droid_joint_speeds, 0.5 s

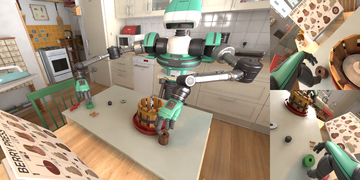R joints 68 70 -67 64 117 -66 -67, 530 -462 167, 0 0 -100, 63 78 0, 64, tips 15 7 124, 24 86 126, 6 86 125, -10 40 66, -21 39 60. L joints 82 32 -82 86 58 -60 37, 605 55 192, -1 0 -100, -93 37 1, 41, tips 15 -19 124, 24 -75 125, 7 -75 125, -10 -40 66, -21 -39 60. Torso joints 279. Base. Camera 1035 132 595, -80 -39 -45, -43 90 -3

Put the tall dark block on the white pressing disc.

[0.00, 0.00, 0.00, 0.00, 0.00, 0.00, 0.00, 0.33, 0.000, 0.000, 0.000, 0.000, 0.000, 0.000, 0.000, 0.000, 0.000, 0.000, 0.000, 0.000, 0.000, 0.000, 0.000, -0.03, -0.01, -0.01, -0.05, -0.01, 0.03, -0.01, 0.57, 0.000, 0.000, 0.000, 0.000, 0.000, 0.000, 0.000, 0.000, 0.000, 0.000, 0.000, 0.000, 0.000, 0.000, 0.000, 0.000, 0.000, 0.000, 0.000]
